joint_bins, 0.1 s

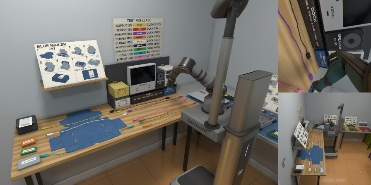R joints -65 49 -64 116 1 10 13, 518 -31 131, -3 -57 -82, 100 -5 0, 47, tips 13 -2 103, 13 78 103, 5 36 62. Torso joints 578. Base. Camera -615 1004 753, 78 -47 -40, -52 -85 -1

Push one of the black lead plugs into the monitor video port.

144 138 138 113 130 128 128 99 128 131 126 128 125 127 128 128 128 128 128 128 128
